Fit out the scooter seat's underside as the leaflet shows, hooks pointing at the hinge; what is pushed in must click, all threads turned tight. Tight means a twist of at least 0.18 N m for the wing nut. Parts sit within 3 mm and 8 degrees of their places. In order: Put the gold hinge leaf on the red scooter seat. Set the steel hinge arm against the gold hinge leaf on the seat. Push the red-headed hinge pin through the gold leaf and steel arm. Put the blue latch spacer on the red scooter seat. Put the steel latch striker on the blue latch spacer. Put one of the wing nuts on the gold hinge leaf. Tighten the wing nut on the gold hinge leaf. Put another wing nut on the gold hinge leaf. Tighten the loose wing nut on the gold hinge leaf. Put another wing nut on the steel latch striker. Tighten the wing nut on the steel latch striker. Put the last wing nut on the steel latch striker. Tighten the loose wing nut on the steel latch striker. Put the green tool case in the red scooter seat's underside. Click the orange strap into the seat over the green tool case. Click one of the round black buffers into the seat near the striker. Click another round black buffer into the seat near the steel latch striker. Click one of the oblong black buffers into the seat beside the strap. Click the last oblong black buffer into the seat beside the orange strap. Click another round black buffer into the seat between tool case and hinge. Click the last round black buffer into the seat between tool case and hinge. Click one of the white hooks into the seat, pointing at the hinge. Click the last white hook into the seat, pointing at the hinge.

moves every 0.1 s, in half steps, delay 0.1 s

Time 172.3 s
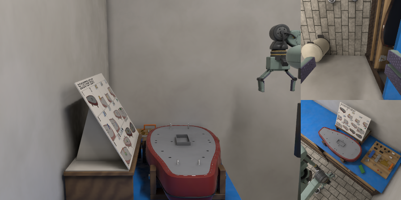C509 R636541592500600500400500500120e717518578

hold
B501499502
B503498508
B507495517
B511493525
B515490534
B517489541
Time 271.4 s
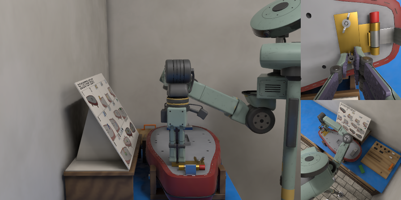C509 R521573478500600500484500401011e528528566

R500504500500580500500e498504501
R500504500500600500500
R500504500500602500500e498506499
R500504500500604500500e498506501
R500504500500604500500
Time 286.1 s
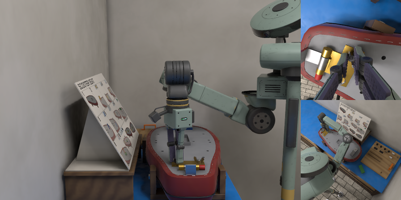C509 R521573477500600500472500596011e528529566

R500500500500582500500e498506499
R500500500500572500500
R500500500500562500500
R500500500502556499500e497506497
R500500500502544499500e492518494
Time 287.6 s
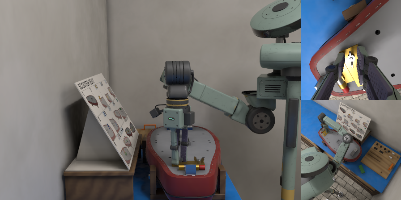C509 R521574477500600499546501589023e528527567

R499480504
R497456511500498500500
R487454543500490500500
R478470580500484500500
R470484607502480499500
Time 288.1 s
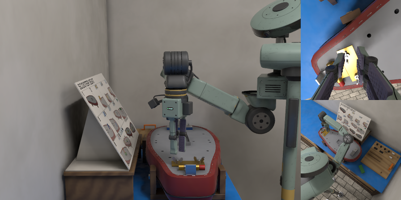C509 R519566483500600499542501591023e529525569

R470488612502478499500
R469490608502478499500
R469492610502478499500e509520589
R469492610502480499500
R469492610502480499500
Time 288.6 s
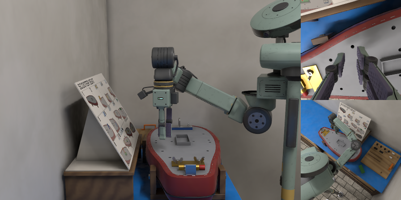C509 R511563511500600500524500597023e531527594

R469490610502478499500
R469490610502478499500
R470490612502478499500
R471490609502478499500e543498569
R469490610500478500500e547496566
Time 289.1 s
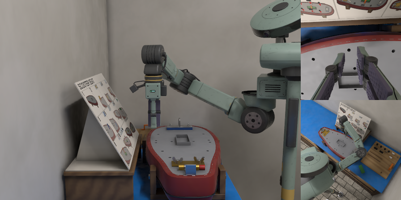C509 R503561539500600500505500600023e537532614

R469490608500480500500e547496560
R469492608500480500500e547492552
R469490610502478499500e543496546
R470490607502478501500e542496541
R470490607502480501500e542490534
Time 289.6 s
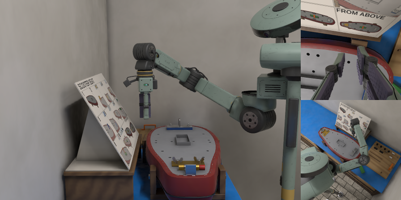C509 R495558568500600500486500599023e550531630

R469498610502480499500e540496533
R470506607500478500500e529510530
R470524605500478500500e533508531
R469540603501480502500e533510531
R475560592502482501500
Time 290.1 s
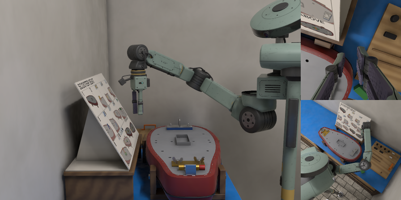C509 R487560595500600500468501595023e559532638

R479578576502484501500
R482592565500486500500e519530526
R482592558500488500500e520524522
R485582552501490502500e515526519
R488564540501492502500e506530515
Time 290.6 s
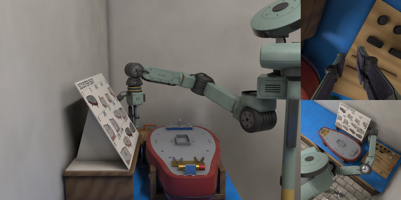C509 R482581613500600500456500590023e564539645

R494538522
R498514509
hold
hold
hold
B503496500
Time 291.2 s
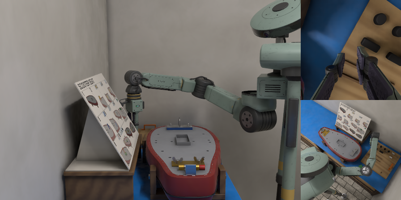C509 R481588618500600500454500589023e565543647

B508489500
B514479500
B520471500
B524465500
B525463500
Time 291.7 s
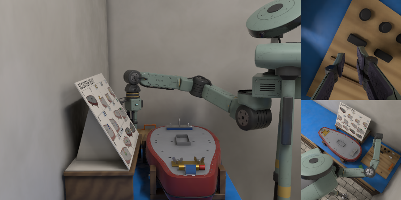C509 R479588628499600500454500589023e564543656

B525463500
B522468500
B517475499
B511484500
hold
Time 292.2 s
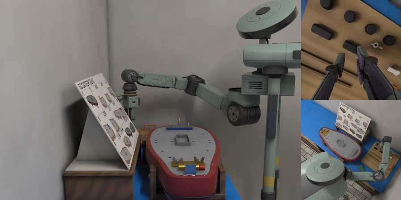C509 R475588648500600500454500589023e559543676

hold
hold
hold
hold
hold
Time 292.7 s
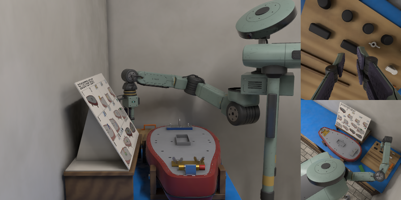C509 R475588648500600500454500589023e559543678

R499500504
R495498526500496500500
R488496555500490500500
R481496586500484500500
R476498604500480500500
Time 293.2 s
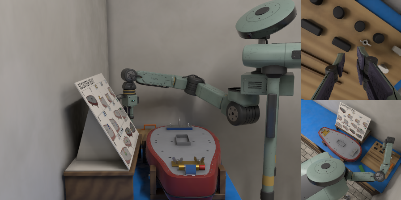C509 R473587656500600500450500587023e559543678

R474504612500478500500
R473510615502478499500
R472516611502480499500
R470522607502480499500
R472524590501482502500
